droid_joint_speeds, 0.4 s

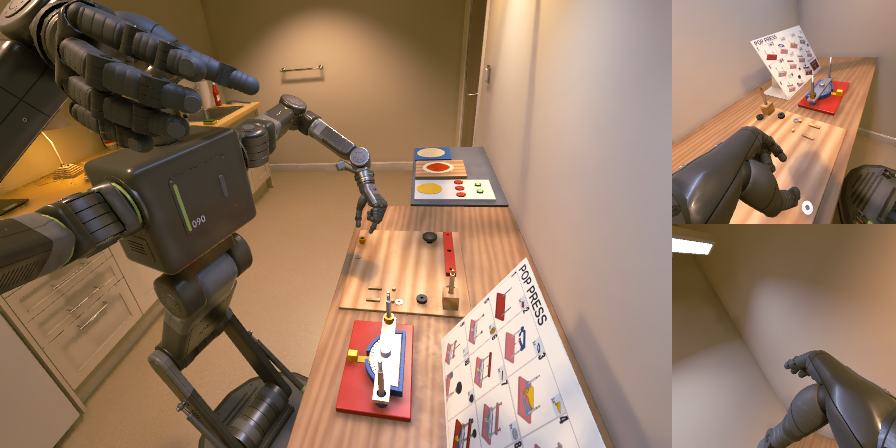R joints 116 54 -62 111 -132 96 -59, 489 -270 686, 85 35 -39, 45 -88 19, 96, tips 15 -12 123, 21 106 124, 4 106 125, -13 107 122, -28 104 102. L joints 80 109 -110 114 130 -38 -39, 250 403 134, -14 -40 -91, -94 34 0, 25, tips 15 -19 124, 15 -74 126, 6 -43 74, -10 -40 66, -22 -39 60. Torso joints 381. Base. Camera 693 -460 716, -47 73 -50, 87 49 -10

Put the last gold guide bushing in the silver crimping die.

[0.00, 0.00, 0.00, 0.00, 0.00, 0.00, 0.00, 0.00, 0.000, 0.000, 0.000, 0.000, 0.000, 0.000, 0.000, 0.000, 0.000, 0.000, 0.000, 0.000, 0.000, 0.000, 0.000, 0.20, 0.03, -0.42, -0.62, 0.42, -0.48, -0.97, 0.74, 0.000, 0.000, 0.000, 0.000, 0.000, 0.000, 0.000, 0.000, 0.000, 0.000, 0.000, 0.000, 0.000, 0.000, 0.000, 0.000, 0.000, 0.000, 0.000]
